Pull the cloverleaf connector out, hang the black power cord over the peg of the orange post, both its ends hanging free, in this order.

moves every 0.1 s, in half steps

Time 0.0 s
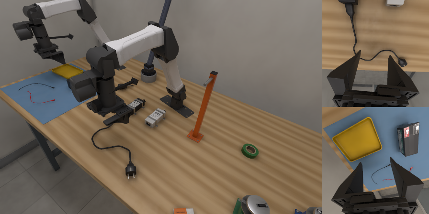C539 R369619484501600500569499427075 L471620377500600501569501428075

L500500500500500500496
L500506518504498498500
L497516545508494494488
L495532580516488487500
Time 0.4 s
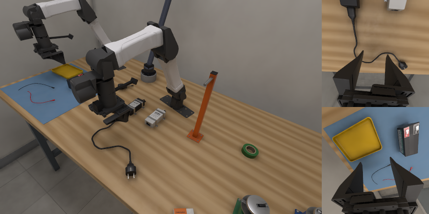C539 R369619484501600500569499427075 L471621379501600503570501429061

L490548605522484482491
L488552617525480478500
L489548621525478475496
L490546605522480477500
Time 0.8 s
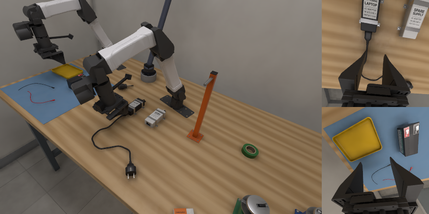C539 R369619484501600500569499427075 L469629400513597518578501438048

L494542582519482481500
L497534554513488486500
L498522530
hold
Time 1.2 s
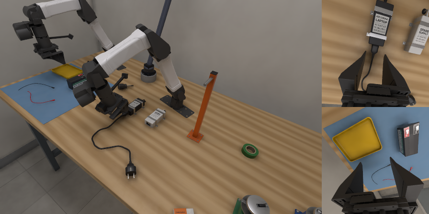C539 R369619484501600500569499427075 L468633408518595525582500443048

L499508507504498498500
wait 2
L502516508505500497500
L506526511511502494495
L508542516516504492500
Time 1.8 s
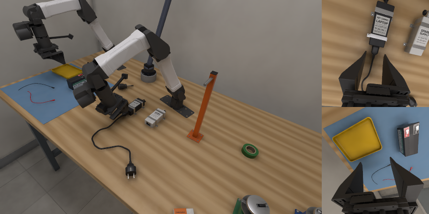C539 R369619484501600500569499427075 L468635409519594527582500443043

L511554517523504488500
L507552512524504490500
L501538506520502491500
L496520497513500495500
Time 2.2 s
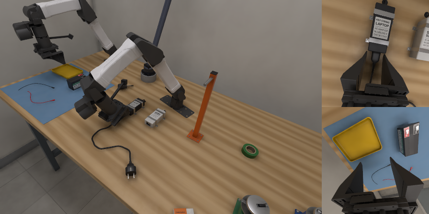C539 R369619484501600500569499427075 L470642411526589538581502441043

L493508495508500498460
L496504497504500500460
L499502498504500498468
L495502503
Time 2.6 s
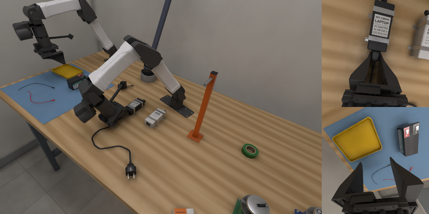C539 R369619484501600500569499427075 L470643410527588539580502440022

hold
L496502502504498503500
hold
L495502503
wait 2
L476506481493498513500
L444512446477498528500
L414514410461498546500
L384510376448496559500
L366504354440494570500
L352498336432494577500
L334488312422492587500
L314478286411492597500
L347484318426492582500
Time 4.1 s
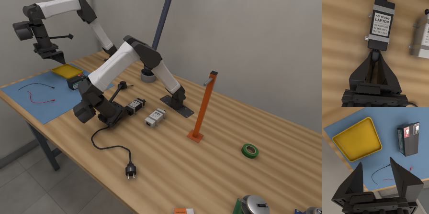C539 R369619484501600500569499427075 L469643408525589537580502440022

L412498390456496550500
L441502423470500537500
L456504442475502529500
L473502467
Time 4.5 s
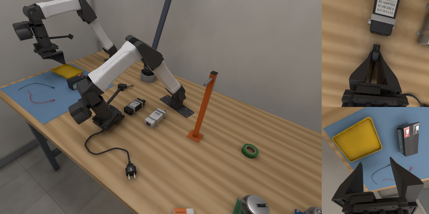C539 R369619484501600500569499427075 L464644402515594532581506442022

L481498476484502513500
hold
hold
hold
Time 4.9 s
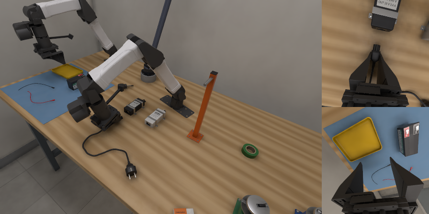C539 R369619484501600500569499427075 L462644400512595527580507441022

L495494491494500506516
L493488490
L493484490
L493478490494504506500
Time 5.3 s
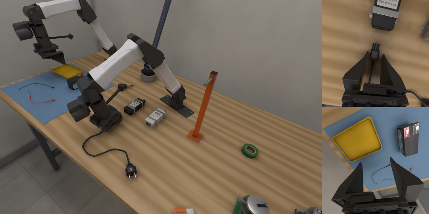C539 R369619484501600500569499427075 L462643400511596527580507441038

L493462490489518508500
L495444487485534510500
L494428480478556514500
L489424470474574516500
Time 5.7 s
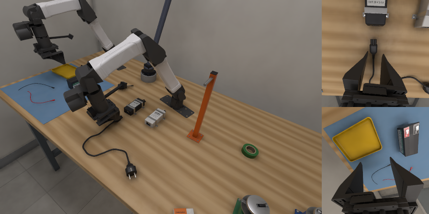C539 R369619484501600500569499427075 L461637398511598519569506428038

L476446447473584512500
L465474421473588505500
L458494395475588500500
L456510378476588493500
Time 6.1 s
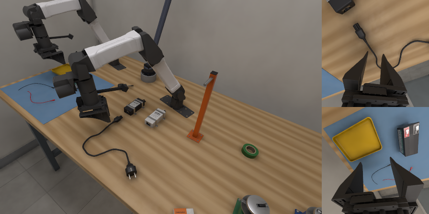C539 R369619484501600500569499427075 L455630383509599495519493402038

L455518377478588484500
L457520376479586477500
L461518380481580474500
L469516390483572473500
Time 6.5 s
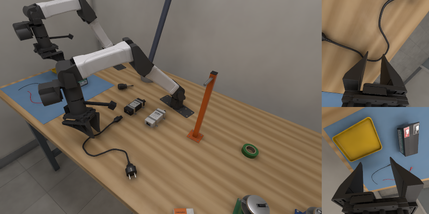C539 R369619484501600500569499427075 L447633363513596477468482407038

L476514411489558474500
L482512432493544479500
L489510458497526486500
L496508480498512492500
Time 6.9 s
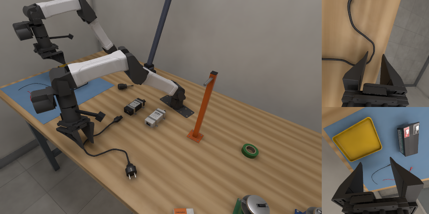C539 R369619484501600500569499427075 L444634352515594469445482419038

hold
hold
L505524493500498496497
L507540492498494496490
L505550493496492497500
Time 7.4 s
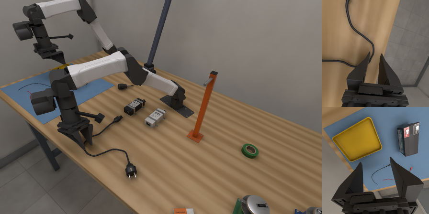C539 R369619484501600500569499427075 L444636352516594469445482418028

L506554494496490497500
L506550494496492497500
L507544496
L510538497
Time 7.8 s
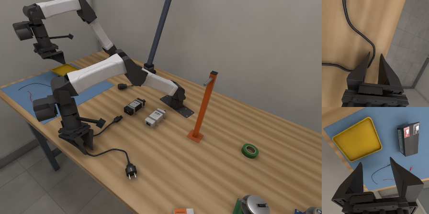C539 R369619484501600500569499427075 L444642351516593467449480417028

L510532497
L510526497
L509522495
L509524495499498498472
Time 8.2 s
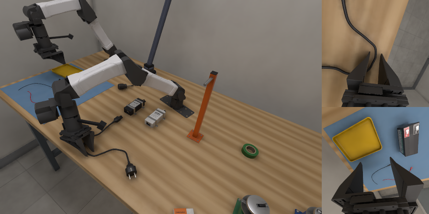C539 R369619484501600500569499427075 L444644351516593467448480417028

hold
hold
hold
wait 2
L507486496499496503500
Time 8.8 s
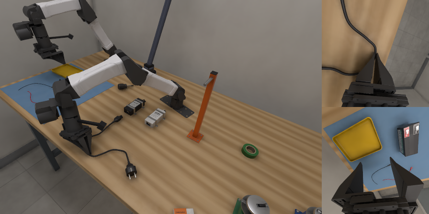C539 R369619484501600500569499427075 L444645351516593466449478417005

L504450495498494510500
L510418502497492515500
L515392510494490519500
L522368516492490523500
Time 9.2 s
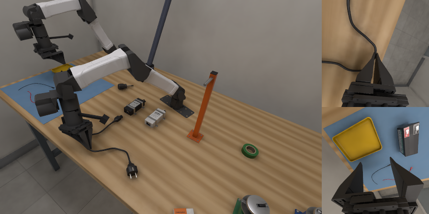C539 R369619484501600500569499427075 L445637352513593466452476415005

L532360517488490524500
L539360518487490523500
L544366520486488521500
L542364523482490521500
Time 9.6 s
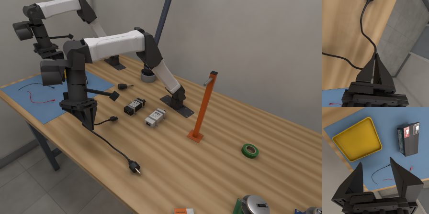C539 R369619484501600500569499427075 L450611355501591459462462416005

L540360524478490523500
L549366524478490518500
L561380525479490511500
L576392519478488509500
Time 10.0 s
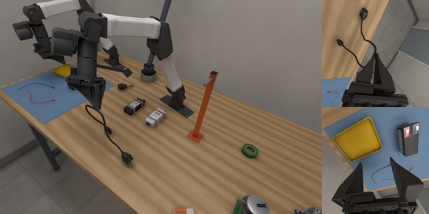C539 R369619484501600500569499427075 L457593358495586450470450418005

L588398512475486509500
L602406509474486507500
L612414506475484504500
L620426500477482503500
